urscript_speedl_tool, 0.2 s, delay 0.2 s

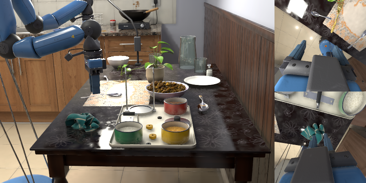R -170 366 1227, 0 100 0, 32 0 -95, 26. L -282 290 1930, 0 100 0, 32 0 -95, 94. Base. Camera 525, -1 29 96, 100 3 0

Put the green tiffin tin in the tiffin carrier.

speedl(in_tool([0.000, 0.000, 0.000, 0.00, 0.00, 0.00]), a=5) # right
rq_move(184) # right
speedl(in_tool([0.000, 0.000, 0.000, 0.00, 0.00, 0.00]), a=5) # left
rq_move(0) # left
set_base([0.147, -0.065, 0.00])
